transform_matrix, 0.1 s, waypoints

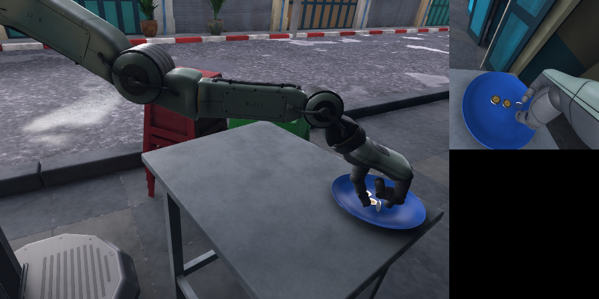R 779 -488 738, 13 -11 -99, 73 -66 17, 11, tips 20 36 148, 21 80 150, 8 53 84, -13 48 76. Camera 260 -750 1124, 40 77 -50, 89 -45 3
matrix: 0.666 0.735 0.129 0.779 0.746 -0.657 -0.109 -0.488 0.004 0.169 -0.986 0.738; gripper: 0.011; thumb: 0.020 0.036 0.148; index: 0.021 0.080 0.150; middle: 0.008 0.053 0.084; ring: -0.013 0.048 0.076

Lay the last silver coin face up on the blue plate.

matrix: 0.666 0.740 0.095 0.778 0.746 -0.661 -0.081 -0.487 0.003 0.125 -0.992 0.747; gripper: 0.013; thumb: 0.020 0.035 0.148; index: 0.021 0.079 0.150; middle: 0.008 0.053 0.086; ring: -0.013 0.049 0.079
